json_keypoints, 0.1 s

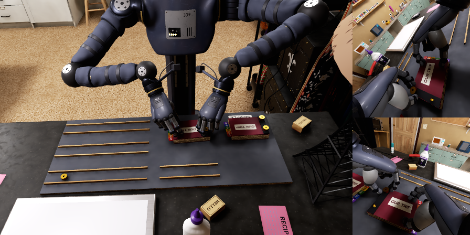R 485 -27 813, 1 42 -91, 100 5 3, 47, tips 15 16 124, 24 78 125, 6 78 125, -10 40 66, -21 39 59. L 507 73 816, 0 0 -100, -80 60 0, 22, tips 15 -29 124, 24 -65 125, 6 -66 126, -10 -40 66, -21 -40 59. Base. Camera 1180 -25 1491, -74 -1 -68, 2 100 -4
{"right": {"points": [484.1, -78.3, 921.7, 451.8, -28.9, 812.0, 518.9, -25.8, 814.2], "thumb": [15.1, 15.8, 124.4], "index": [23.9, 78.1, 125.4], "middle": [6.3, 78.0, 125.3], "ring": [-9.7, 40.2, 65.8], "little": [-21.4, 38.9, 59.4]}, "left": {"points": [506.6, 72.4, 935.6, 489.9, 85.5, 815.7, 523.4, 60.2, 815.6], "thumb": [15.0, -28.6, 123.9], "index": [24.2, -65.4, 125.2], "middle": [6.0, -65.7, 125.5], "ring": [-9.6, -40.2, 65.7], "little": [-21.0, -39.8, 58.8]}, "base": [0.0, 0.0, 0.000]}

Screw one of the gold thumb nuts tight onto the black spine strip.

{"right": {"points": [486.3, -78.7, 911.3, 449.9, -29.9, 802.3, 518.8, -26.9, 802.4], "thumb": [14.9, 16.8, 124.4], "index": [23.8, 77.9, 125.0], "middle": [4.3, 82.0, 127.7], "ring": [-9.8, 40.3, 66.0], "little": [-20.7, 38.8, 59.4]}, "left": {"points": [507.6, 72.5, 934.4, 491.2, 85.3, 814.5, 523.7, 60.7, 814.4], "thumb": [15.1, -29.9, 124.4], "index": [24.2, -62.9, 125.2], "middle": [6.0, -63.1, 125.6], "ring": [-9.7, -39.7, 65.6], "little": [-21.2, -38.8, 59.7]}}
